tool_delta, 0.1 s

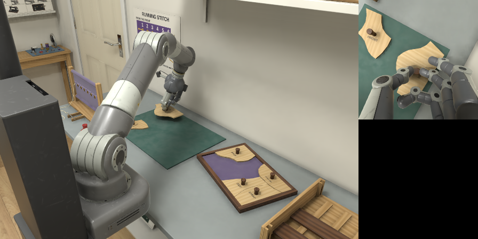R -68 662 1371, -31 94 15, 42 0 91, 12, tips 0 -22 176, 30 33 178, 0 13 174, -30 -25 119. Camera 733, -1 48 88, 100 1 0

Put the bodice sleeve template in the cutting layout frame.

R500499496500500501488t500512496i500500500m500487494r500500499
